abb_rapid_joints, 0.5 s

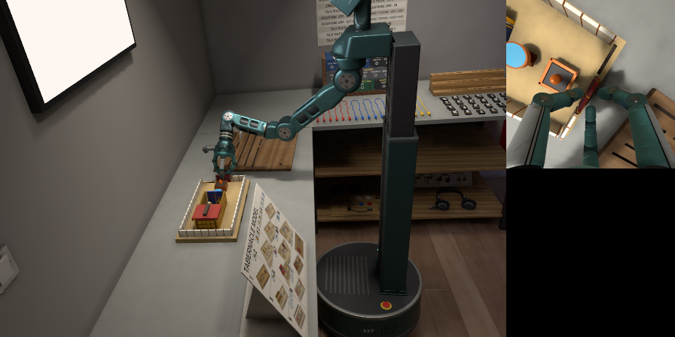R joints 7 43 63 47 -101 86, 635 31 66, 19 10 -98, 8 -99 -9, 27, tips 0 -22 152, 19 11 152, -19 11 152. Torso joints 635. Base. Camera 107 1624 992, 21 -85 -48, -98 -17 -11
MoveAbsJ [6.9,43.1,63.2,47.5,-100.8,86.2], vmax, fine, tool0;
g_MoveTo 27.0;
Set_thumb [0.0,-21.8,152.5];
Set_index [18.7,10.8,152.0];
Set_middle [-18.9,10.9,152.4];
Set_torso [635.4];
Set_base [0.0,0.0,0.0];

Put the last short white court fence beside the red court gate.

MoveAbsJ [11.3,43.1,74.6,48.0,-103.4,98.0], vmax, fine, tool0;
g_MoveTo 26.7;
Set_thumb [0.0,-22.0,152.5];
Set_index [18.2,10.2,152.0];
Set_middle [-19.0,10.8,152.4];
